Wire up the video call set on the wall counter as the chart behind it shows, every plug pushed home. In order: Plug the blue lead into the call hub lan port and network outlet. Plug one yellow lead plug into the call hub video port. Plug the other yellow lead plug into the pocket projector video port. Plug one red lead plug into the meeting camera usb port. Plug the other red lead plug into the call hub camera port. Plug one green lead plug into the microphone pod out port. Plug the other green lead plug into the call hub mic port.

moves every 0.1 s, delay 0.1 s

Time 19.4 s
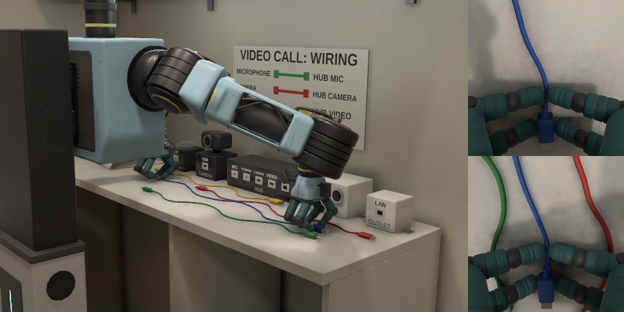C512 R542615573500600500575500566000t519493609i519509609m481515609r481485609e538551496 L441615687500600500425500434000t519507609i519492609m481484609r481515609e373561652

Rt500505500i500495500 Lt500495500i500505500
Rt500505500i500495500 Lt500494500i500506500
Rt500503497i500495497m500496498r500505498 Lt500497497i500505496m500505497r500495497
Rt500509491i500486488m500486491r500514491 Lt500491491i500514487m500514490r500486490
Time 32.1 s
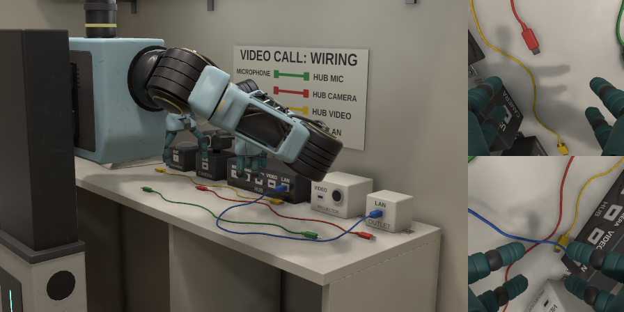C512 R510590611514592536525461589035t519474610i519525610m481526610r481474610e534559526 L462591668508599508407510463090t519553631i519447631m481447631r481553631e381544662

R469496532505514511500 L473507534491479510500
R472497529504512510500 L475507532491480509500
R475497525504511509500 L477506529492482508500
R479497520503509507500 L482505523494486507500
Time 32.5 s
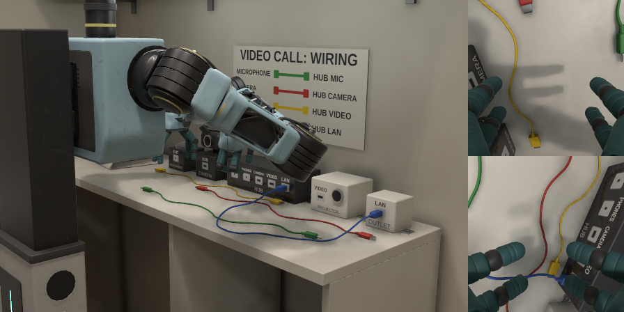C512 R500590622509592538542462582035t519474610i519525610m481526610r481474610e528561537 L453594679497600498418496443090t519553631i519447631m481447631r481553631e381544662

R483497515503507505500 L486503517496489505500
R489498509502505503500 L491502510
hold
L498499500500499501500
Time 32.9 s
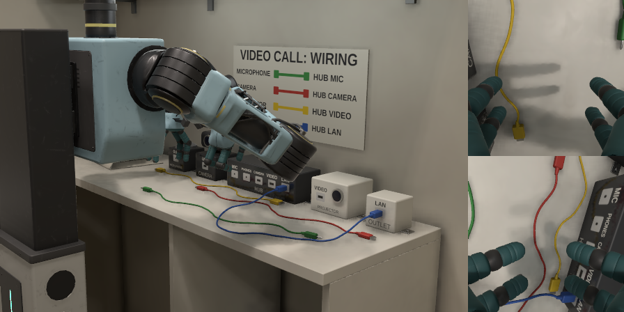C512 R495589627508591540551462577035t519474610i519525610m481526610r481474610e525562541 L449595685492599493425489434090t519553631i519447631m481447631r481553631e381544663

hold
R500500499
hold
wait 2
L501499498
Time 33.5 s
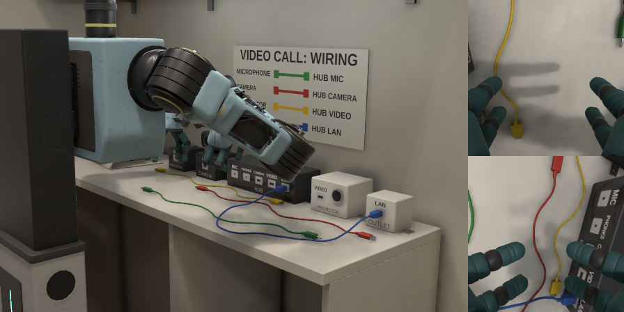C512 R495589627507591540551462577035t519474610i519525610m481526610r481474610e525563541 L449595685492599492426489434090t519553631i519447631m481447631r481553631e381544663

R501500497
L501499498
hold
hold
hold
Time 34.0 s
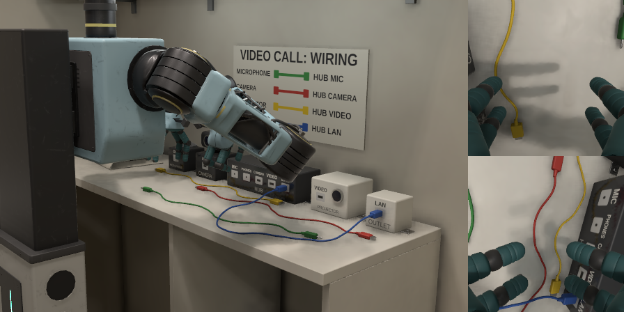C512 R495589627507591540551462577035t519474610i519525610m481526610r481474610e525563540 L449595685492599493426489434090t519553631i519447631m481447631r481553631e382544663

B500504500
B500515500
B501529500
B501539501
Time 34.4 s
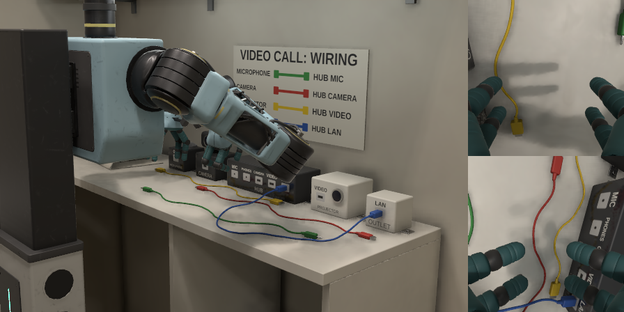C512 R491589632507591541551462577035t519474610i519525610m481526610r481474610e521563545 L445594690491599493426489434090t519553631i519447631m481447631r481553631e378544667

R496500504 B501540501
R498499502500500500500 B501533501
B501519500
hold
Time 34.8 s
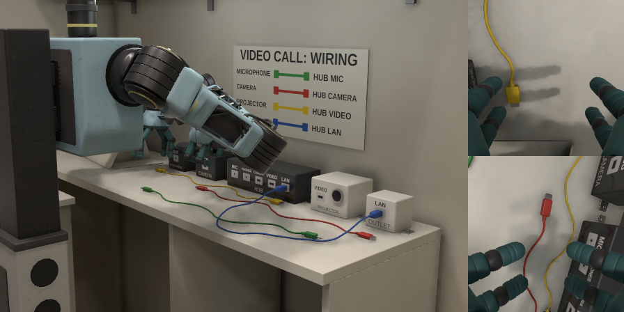C512 R481589643507591540551462577035t519474610i519525610m481526610r481474610e513563555 L435596701492599492426489434090t519553631i519447631m481447631r481553631e369544678

hold
hold
hold
R496500502
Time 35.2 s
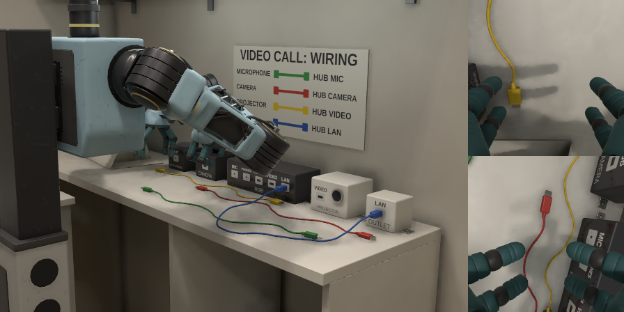C512 R483589641507591540551462577035t519474610i519525610m481526610r481474610e513563555 L437595699492599493426489434090t519553631i519447631m481447631r481553631e369544677

hold
hold
hold
hold
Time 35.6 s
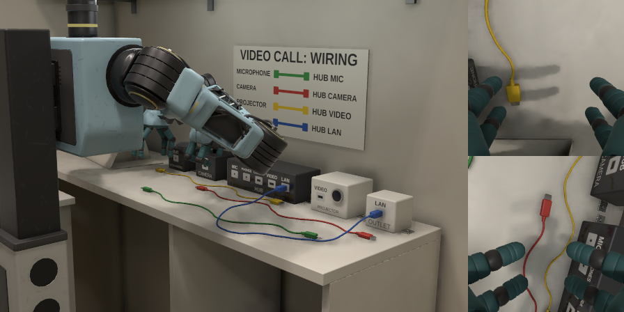C512 R482589642507591540551462577035t519474610i519525610m481526610r481474610e513563555 L436595700492599493426489434090t519553631i519447631m481447631r481553631e369544677

hold
hold
hold
hold
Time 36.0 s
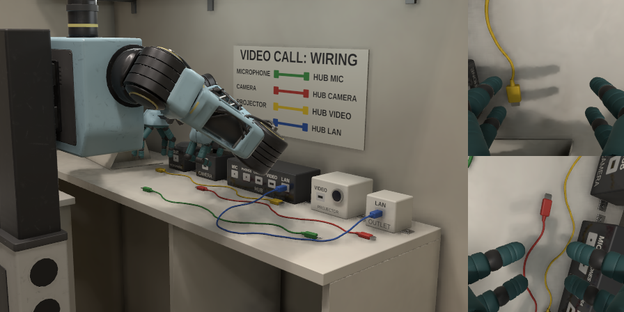C512 R482589642507591540551462577035t519474610i519525610m481526610r481474610e513563555 L436595700492599492426489434090t519553631i519447631m481447631r481553631e369544677

L500500499
L502506502
L505514505
L507522507
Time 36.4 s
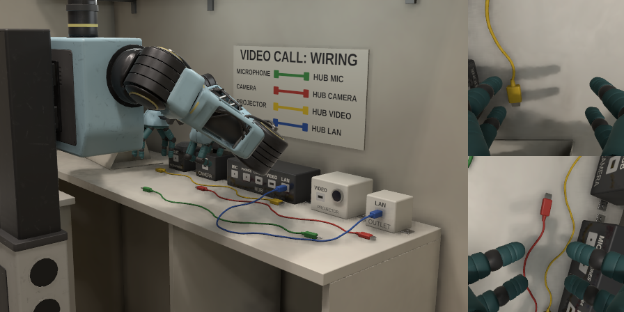C512 R482589642507591540551462577035t519474610i519525610m481526610r481474610e513563555 L437598701492599492426489434090t519553631i519447631m481447631r481553631e370545677

L507527507
L505527504
L501524501t500494500i500506500m500505500r500494500
L494516493
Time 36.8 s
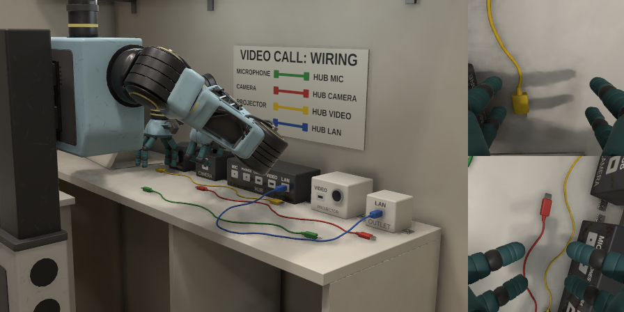C512 R482589642507591540551462577035t519474610i519525610m481526610r481474610e513563555 L439605703491599492426488434087t519552631i519448631m481447631r481552631e373548677

L487509488t500494500i500506500m500505500
L483504484t500496500i500505500m500505500r500495500
L483501484t500497501i500505501
L489492489500499500500t500489500i500516500m500516500r500484500
